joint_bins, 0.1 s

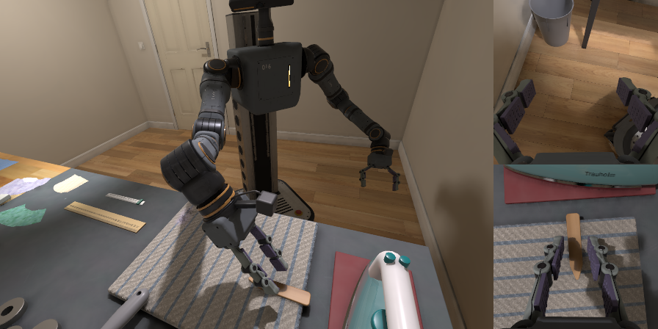R joints 60 22 49 40 -89 129, 725 -337 813, 44 37 -82, 64 -77 0, 33. L joints -23 43 105 75 -39 139, 457 277 575, 58 -47 -66, -56 -83 10, 106. Torso joints 506. Camera 931 -433 1172, -81 28 -52, 38 92 -9

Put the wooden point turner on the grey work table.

129 126 123 126 132 127 79 128 128 128 128 128 128 255 128
